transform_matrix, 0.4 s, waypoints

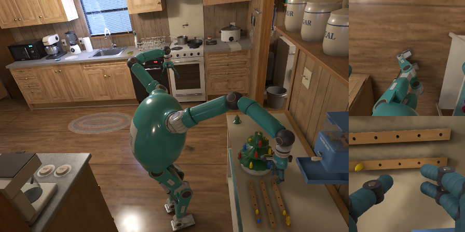R 369 -671 154, -1 3 -100, 42 91 2, 31, tips 0 -25 146, 12 24 147, -12 23 147. L 237 525 270, 0 0 -100, 89 -46 0, 126, tips 0 75 145, 12 -74 147, -12 -74 147. Base. Camera -233 -1244 1000, 22 82 -53, 94 -32 -12
right matrix: -0.906 0.424 -0.006 0.369 0.424 0.905 0.028 -0.671 0.017 0.022 -1.000 0.154; gripper: 0.031; thumb: 0.000 -0.025 0.146; index: 0.012 0.024 0.147; middle: -0.012 0.023 0.147
left matrix: 0.456 0.890 -0.003 0.237 0.890 -0.456 0.001 0.525 -0.001 -0.003 -1.000 0.270; gripper: 0.126; thumb: 0.000 0.075 0.145; index: 0.012 -0.074 0.147; middle: -0.012 -0.074 0.147
base: 0.000 0.000 0.000

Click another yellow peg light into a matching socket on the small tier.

right matrix: -1.000 -0.014 -0.004 0.359 -0.014 1.000 0.015 -0.719 0.003 0.015 -1.000 0.123; index: 0.012 0.023 0.147
left matrix: 0.456 0.890 -0.003 0.237 0.890 -0.456 0.001 0.525 0.000 -0.003 -1.000 0.270
